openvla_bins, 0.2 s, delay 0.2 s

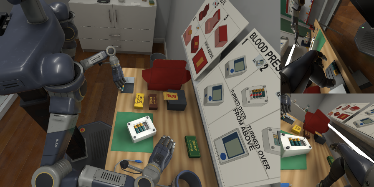R 88 269 706, 19 30 93, 47 -87 18, 96, tips 15 -24 116, 21 118 117, 4 118 118, -12 119 114, -28 113 96. L -127 -58 1072, 39 61 69, 2 -76 65, 49, tips 15 -3 124, 15 -90 125, 6 -44 74, -10 -40 66, -22 -39 59. Base. Camera 1606, 3 -65 -76

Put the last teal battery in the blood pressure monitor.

128 128 128 128 128 128 255 128 128 128 128 128 128 128 128 128 128 128 128 128 128 128 128 131 131 128 131 131 116 128 124 128 128 132 128 128 128 128 128 128 128 128 128 128 128 128 128
